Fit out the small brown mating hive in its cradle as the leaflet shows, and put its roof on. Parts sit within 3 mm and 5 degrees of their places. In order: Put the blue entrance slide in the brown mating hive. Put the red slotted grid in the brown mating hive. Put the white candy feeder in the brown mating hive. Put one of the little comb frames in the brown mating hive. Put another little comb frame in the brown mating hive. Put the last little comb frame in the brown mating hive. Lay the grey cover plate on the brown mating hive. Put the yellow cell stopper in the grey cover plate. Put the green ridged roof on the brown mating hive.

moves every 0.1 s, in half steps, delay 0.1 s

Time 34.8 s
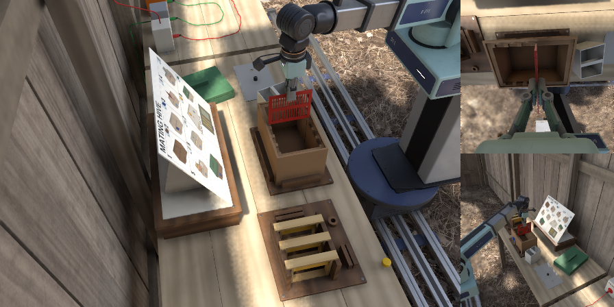C549 R530685465500600500481500598002e550634479

R500514500
R500512500
R500508500
hold
hold
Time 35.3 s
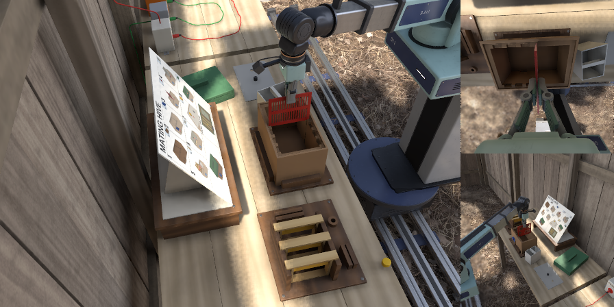C549 R530688465500600500481500598002e550637479

hold
R500510500
R500526500
R500550500
R500570500
R500586500
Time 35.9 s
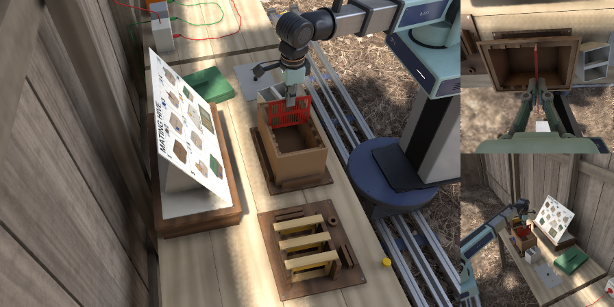C549 R530692465500600500481500598002e550640479

R500590500
R501584499
R503572500
R500552500
R500532500
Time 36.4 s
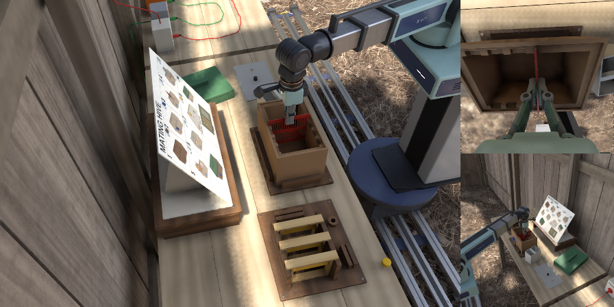C549 R530710465500600500481500598002e551656479

R500516500
hold
hold
R500502500501500501510
hold
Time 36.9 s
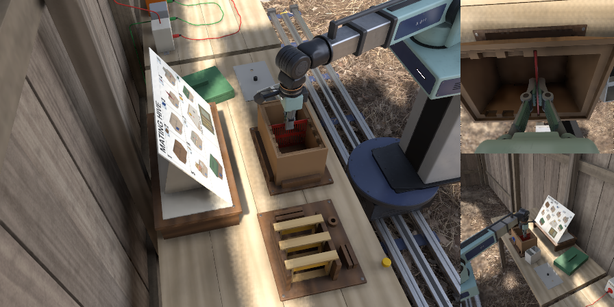C549 R530714465500600500481500598002e551659479

hold
hold
hold
hold
R500498500
R500488500
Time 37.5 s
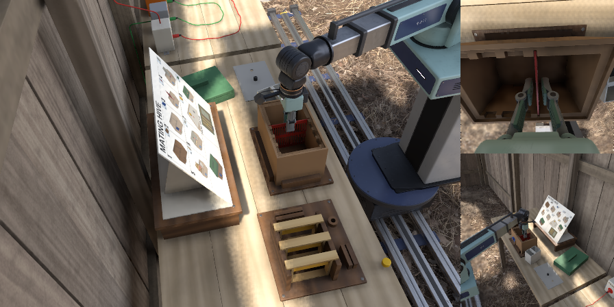C549 R530714465499600500481500598016e551659479

R500474500
R499450501
R498432507500502500516
R496430528500514500500
R494442551499528499500
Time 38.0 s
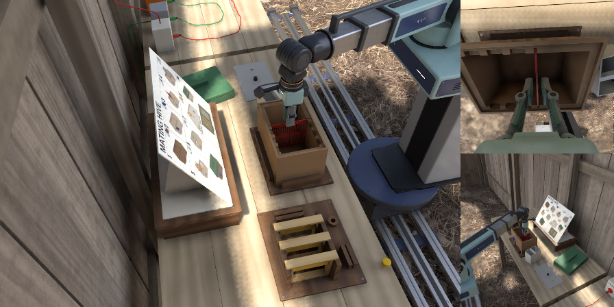C549 R530707465499600500481500598016e551653479

R492464572499548499500
R491482580500562500500
R490494582500572500500
R490500579500576500500
R490502579500576500500
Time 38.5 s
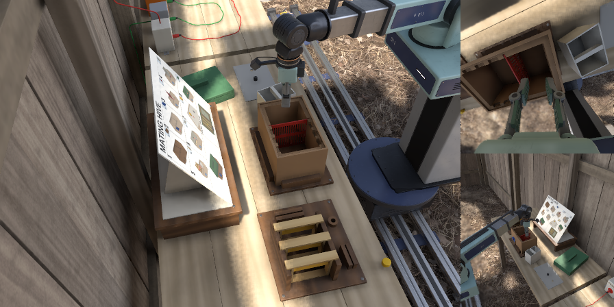C549 R528699479499600500517500599032e550646491

R490504579501576499500
R490504579501576499500
R488508580500576500500
R490514582500574500500
R490522582500568500500
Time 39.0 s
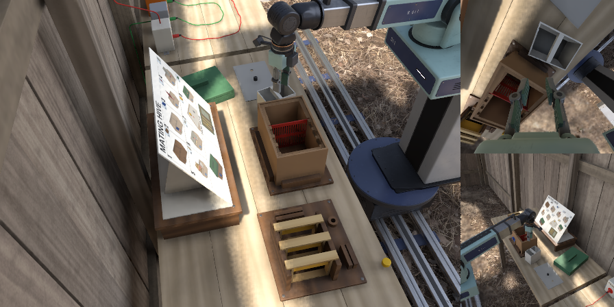C549 R526700497500600500569500573032e548647506

R492540569500552500500
R494554553500534500500
R497554532500518500500
R499542514
R498524504
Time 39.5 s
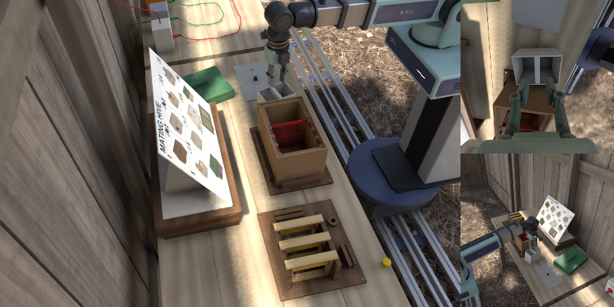C549 R524708511500600499590500543032e548655519

hold
hold
hold
R500512500
R499524499
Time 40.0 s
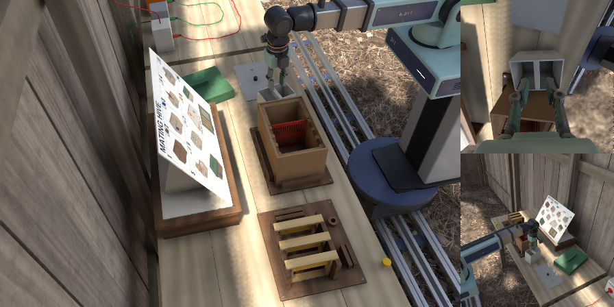C549 R524711511500600499591500542032e548657519

R499542499503500500500
R499550499
R500544500
R500532500
R501516501
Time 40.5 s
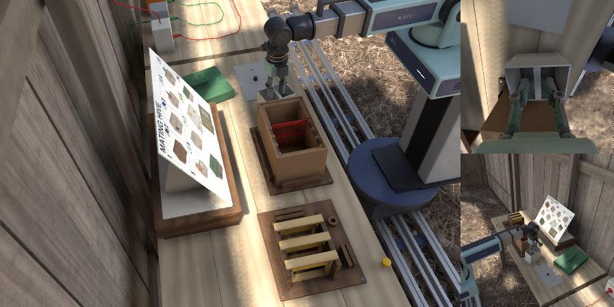C549 R524720511500600501591500542032e547664518

hold
R500502500
R500500500500500500475
hold
R500500500
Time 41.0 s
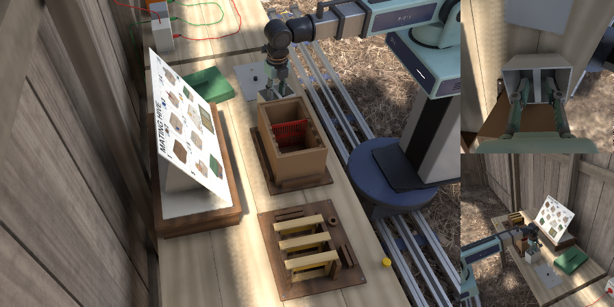C549 R524722511500600501591500542026e548666518

hold
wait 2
R500490500
R500476500
R500450500
R500424497500502500500
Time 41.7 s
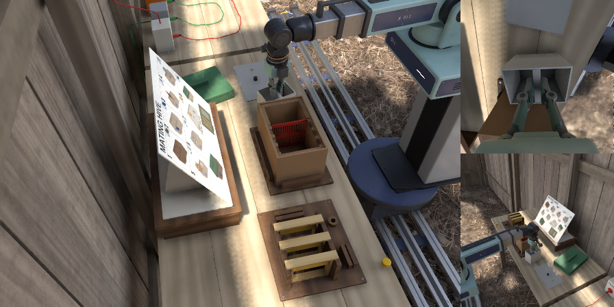C549 R524720511500600501591500542011e548664518

R500396494500506500500
R501376489500510500500
R502366482500514500500
R503364470500516500500
R506374452500518500500
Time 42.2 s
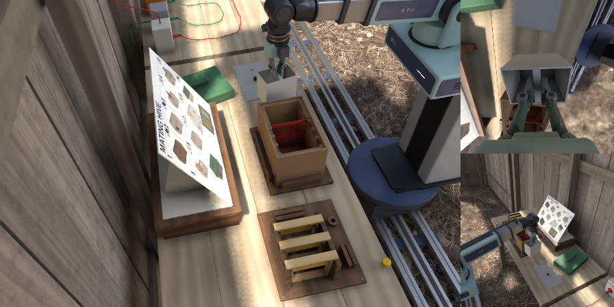C549 R524698510500600501593500538011e547646517

R508388434500518500500
R510420416500516500500
R511454401500514500500
R513488389500514500500
R514512383500512500500
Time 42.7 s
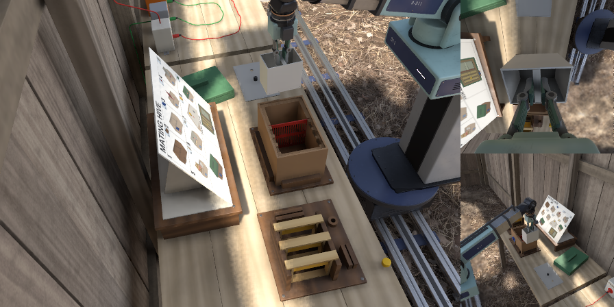C549 R526676495499600501597500526011e548627504

R513536403500508500500
R508550431
R505550466499502499500
R502538487
hold
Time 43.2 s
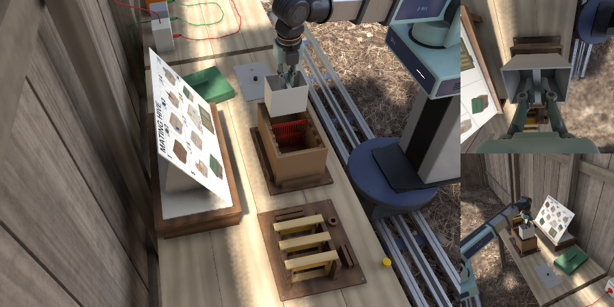C549 R528683476500600502598500520011e549633487

R500508500
hold
hold
hold
R500502500
R500504500
